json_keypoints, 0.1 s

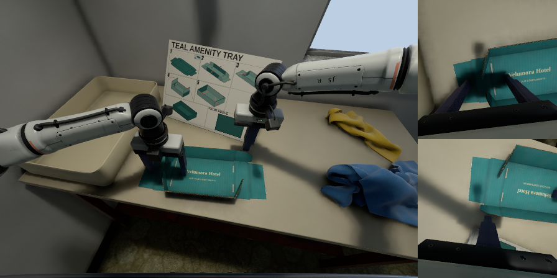R 503 -131 46, 0 6 -100, 10 99 6, 0. L 427 138 14, 0 0 -100, -10 -99 0, 100. Base. Head 0 50. Camera 146 0 519, 64 0 -77, 0 -100 0
{"right": {"points": [503.7, -137.6, 165.8, 502.4, -140.5, 45.5, 504.4, -120.7, 46.6]}, "left": {"points": [427.5, 137.6, 133.8, 421.4, 78.2, 13.8, 433.3, 197.2, 13.9]}, "base": [0.0, 0.0, 0.000], "head": [0.001, 0.881]}

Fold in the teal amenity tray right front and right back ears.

{"right": {"points": [478.0, -139.4, 158.4, 477.9, -138.5, 38.0, 479.8, -118.7, 39.8]}, "left": {"points": [427.6, 137.2, 126.9, 421.4, 78.1, 6.7, 433.2, 197.3, 7.2]}, "base": [-0.1, 0.0, 0.000]}
